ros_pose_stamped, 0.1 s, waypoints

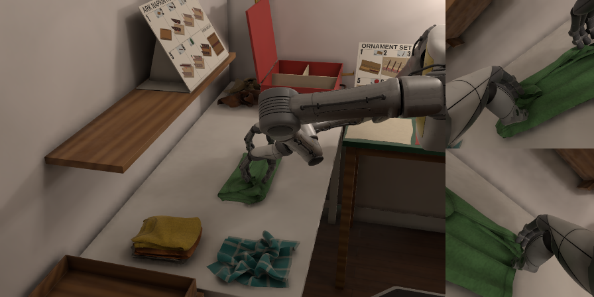R 654 -219 29, 21 0 -98, 98 0 21, 36, tips 14 24 134, 25 77 136, 7 77 135, -11 77 131. L 607 -11 40, 20 2 -98, -98 -8 -20, 36, tips 14 -24 134, 25 -77 135, 6 -77 135, -11 -77 132. Base. Camera 240 1415 888, 29 -85 -45, -95 -30 -4
right_pose: {position: {x: 0.6539, y: -0.2186, z: 0.0292}, orientation: {x: 0.702, y: 0.705, z: 0.074, w: 0.076}}
right_gripper: {position: 0.0363}
right_thumb: {thumb_x: 0.0142, thumb_y: 0.0244, thumb_z: 0.1345}
right_index: {index_x: 0.0247, index_y: 0.0773, index_z: 0.1357}
right_middle: {middle_x: 0.0066, middle_y: 0.0766, middle_z: 0.1355}
right_ring: {ring_x: -0.0112, ring_y: 0.0767, ring_z: 0.1310}
left_pose: {position: {x: 0.6070, y: -0.0108, z: 0.0403}, orientation: {x: -0.730, y: 0.676, z: -0.067, w: 0.075}}
left_gripper: {position: 0.0364}
left_thumb: {thumb_x: 0.0143, thumb_y: -0.0243, thumb_z: 0.1338}
left_index: {index_x: 0.0250, index_y: -0.0768, index_z: 0.1352}
left_middle: {middle_x: 0.0065, middle_y: -0.0769, middle_z: 0.1352}
left_ring: {ring_x: -0.0115, ring_y: -0.0769, ring_z: 0.1317}
base: {forward: 0.0000, left: 0.0000, turn_left: 0.000}

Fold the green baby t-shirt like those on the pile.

right_pose: {position: {x: 0.6377, y: -0.2180, z: 0.0293}, orientation: {x: 0.705, y: 0.709, z: 0.020, w: 0.018}}
right_gripper: {position: 0.0355}
right_thumb: {thumb_x: 0.0147, thumb_y: 0.0248, thumb_z: 0.1348}
right_index: {index_x: 0.0249, index_y: 0.0765, index_z: 0.1355}
right_middle: {middle_x: 0.0067, middle_y: 0.0764, middle_z: 0.1356}
right_ring: {ring_x: -0.0112, ring_y: 0.0768, ring_z: 0.1310}
left_pose: {position: {x: 0.5870, y: -0.0108, z: 0.0406}, orientation: {x: -0.727, y: 0.686, z: -0.016, w: 0.022}}
left_gripper: {position: 0.0361}
left_thumb: {thumb_x: 0.0147, thumb_y: -0.0238, thumb_z: 0.1342}
left_index: {index_x: 0.0250, index_y: -0.0774, index_z: 0.1355}
left_middle: {middle_x: 0.0068, middle_y: -0.0773, middle_z: 0.1353}
left_ring: {ring_x: -0.0114, ring_y: -0.0770, ring_z: 0.1316}
base: {forward: 0.0000, left: 0.0001, turn_left: 0.000}
